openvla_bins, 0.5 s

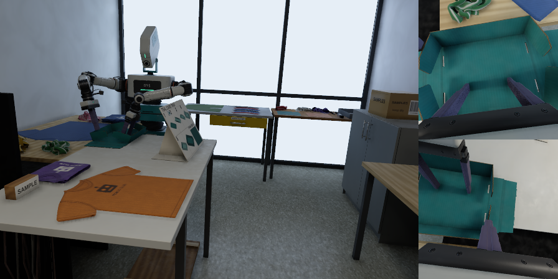R -666 -68 1792, 23 96 17, -14 20 -97, 0. L -535 -29 1935, -39 88 27, 13 -23 96, 110. Base. Camera 480, 4 -97 -24

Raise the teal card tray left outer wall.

90 138 118 117 168 80 0 128 128 128 128 128 128 220 128 128 128
